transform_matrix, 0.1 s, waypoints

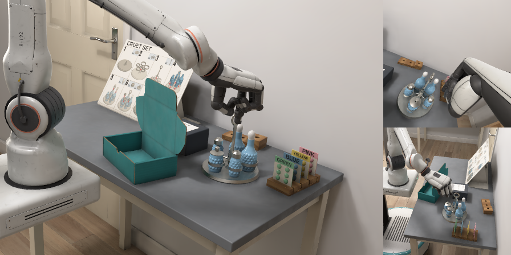R 484 -317 996, 28 -1 -96, 92 -28 27, 0, tips 29 63 114, 25 68 177, 8 62 105, -14 57 94, -31 55 85. Base. Camera -476 -986 1388, 71 62 -35, 68 -73 8
matrix: 0.266 0.923 0.279 0.484 0.961 -0.276 -0.007 -0.317 0.071 0.270 -0.960 0.996; gripper: 0.000; thumb: 0.029 0.063 0.114; index: 0.025 0.068 0.177; middle: 0.008 0.062 0.105; ring: -0.014 0.057 0.094; little: -0.031 0.055 0.085
base: 0.000 0.000 0.000

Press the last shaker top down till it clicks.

matrix: 0.284 0.955 0.084 0.447 0.959 -0.284 -0.004 -0.290 0.020 0.082 -0.996 1.068
base: 0.000 0.000 0.001
